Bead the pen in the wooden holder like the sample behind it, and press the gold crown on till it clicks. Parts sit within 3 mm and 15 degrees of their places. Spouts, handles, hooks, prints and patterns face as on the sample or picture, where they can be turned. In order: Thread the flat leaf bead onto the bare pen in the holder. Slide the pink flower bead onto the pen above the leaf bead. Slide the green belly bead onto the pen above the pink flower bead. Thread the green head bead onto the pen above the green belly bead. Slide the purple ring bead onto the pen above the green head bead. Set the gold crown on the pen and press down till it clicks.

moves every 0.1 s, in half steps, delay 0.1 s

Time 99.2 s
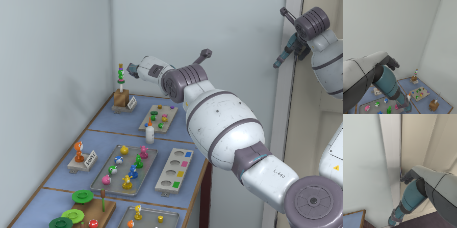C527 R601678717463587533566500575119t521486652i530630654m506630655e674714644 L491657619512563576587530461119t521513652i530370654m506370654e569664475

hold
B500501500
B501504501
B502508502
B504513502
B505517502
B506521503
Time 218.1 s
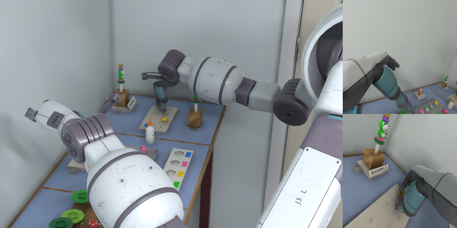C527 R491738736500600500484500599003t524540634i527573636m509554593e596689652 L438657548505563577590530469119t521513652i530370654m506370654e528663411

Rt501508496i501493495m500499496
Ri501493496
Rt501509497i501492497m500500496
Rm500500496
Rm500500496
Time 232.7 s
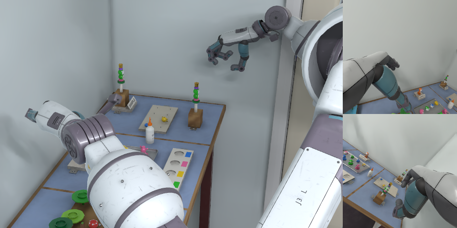C527 R545686715474596504405473514027t524526633i524591635m509554593e674681657 L438657548505563577590530469119t521514652i530370654m506370654e528664411

hold
hold
hold
hold
hold
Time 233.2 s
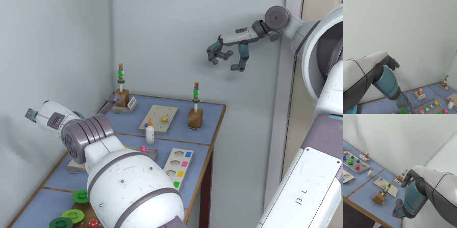C527 R545686715474596504405473514027t524526633i524591635m509554593e674681657 L438657548505563577590530469119t521514652i530370654m506370654e528664411

done
